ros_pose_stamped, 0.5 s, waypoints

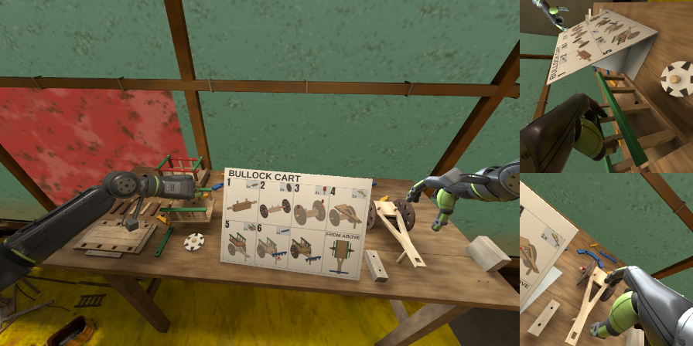R 482 -391 214, 0 0 -100, 100 0 0, 80, tips 15 -1 124, 23 94 126, 6 94 125, -10 40 66, -22 39 59. L 573 284 140, 71 6 -70, -8 100 0, 27, tips 15 -18 124, 14 -75 125, 6 -45 63, -10 -42 56, -22 -41 51. Base. Camera 109 7 581, 81 7 -58, 8 -100 0
right_pose: {position: {x: 0.4817, y: -0.3910, z: 0.2143}, orientation: {x: -0.708, y: -0.706, z: 0.001, w: 0.001}}
right_gripper: {position: 0.0805}
right_thumb: {thumb_x: 0.0147, thumb_y: -0.0011, thumb_z: 0.1245}
right_index: {index_x: 0.0234, index_y: 0.0944, index_z: 0.1256}
right_middle: {middle_x: 0.0061, middle_y: 0.0944, middle_z: 0.1253}
right_ring: {ring_x: -0.0097, ring_y: 0.0404, ring_z: 0.0662}
right_little: {little_x: -0.0216, little_y: 0.0388, little_z: 0.0594}
left_pose: {position: {x: 0.5733, y: 0.2838, z: 0.1404}, orientation: {x: -0.035, y: 0.922, z: 0.017, w: 0.386}}
left_gripper: {position: 0.0270}
left_thumb: {thumb_x: 0.0148, thumb_y: -0.0179, thumb_z: 0.1243}
left_index: {index_x: 0.0137, index_y: -0.0750, index_z: 0.1253}
left_middle: {middle_x: 0.0062, middle_y: -0.0446, middle_z: 0.0632}
left_ring: {ring_x: -0.0103, ring_y: -0.0418, ring_z: 0.0564}
left_little: {little_x: -0.0219, little_y: -0.0414, little_z: 0.0513}
base: {forward: 0.0000, left: 0.0000, turn_left: 0.000}

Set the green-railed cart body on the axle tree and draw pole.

right_pose: {position: {x: 0.4814, y: -0.3910, z: 0.2142}, orientation: {x: -0.708, y: -0.706, z: 0.001, w: 0.001}}
right_thumb: {thumb_x: 0.0148, thumb_y: -0.0010, thumb_z: 0.1245}
right_index: {index_x: 0.0238, index_y: 0.0948, index_z: 0.1257}
right_middle: {middle_x: 0.0061, middle_y: 0.0942, middle_z: 0.1253}
right_little: {little_x: -0.0206, little_y: 0.0389, little_z: 0.0594}
left_pose: {position: {x: 0.4894, y: 0.2892, z: 0.2295}, orientation: {x: -0.082, y: 0.919, z: 0.034, w: 0.384}}
left_gripper: {position: 0.0119}
left_thumb: {thumb_x: 0.0169, thumb_y: -0.0468, thumb_z: 0.1163}
left_index: {index_x: 0.0182, index_y: -0.0458, index_z: 0.1172}
left_ring: {ring_x: -0.0104, ring_y: -0.0428, ring_z: 0.0560}
left_little: {little_x: -0.0212, little_y: -0.0406, little_z: 0.0518}
base: {forward: 0.0000, left: -0.0001, turn_left: 0.000}
